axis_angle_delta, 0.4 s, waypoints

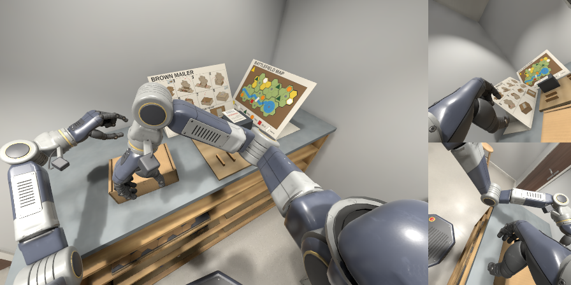R 375 67 1012, -1 -18 -98, 4 98 -18, 60, tips 15 9 124, 21 84 126, 4 84 125, -13 85 122, -28 87 109. L 639 135 1042, 41 -67 -62, -32 53 -79, 25, tips 15 -19 124, 15 -74 125, 6 -44 75, -10 -40 66, -21 -39 60. Base. Head -19 43. Camera 113 -27 1379, 69 -25 -68, -33 -94 0

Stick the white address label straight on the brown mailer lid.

right position: 0.0 0.0 0.0; rotation: -0.11 0.05 -0.99 0.4; gripper: 6.0; thumb: 0.0 0.0 0.0; index: 0.0 0.0 0.0; middle: 0.0 0.0 0.0; ring: 0.0 0.1 0.0
left position: 0.0 0.1 0.0; rotation: -0.17 0.77 -0.61 0.6; gripper: 2.5; thumb: 0.0 0.0 0.0; index: 0.0 0.0 0.0; middle: 0.0 0.0 0.0; ring: 0.0 0.0 0.0; little: 0.0 0.0 0.0
base: 0.7 -0.6 -2.2
head: 0.1 0.0
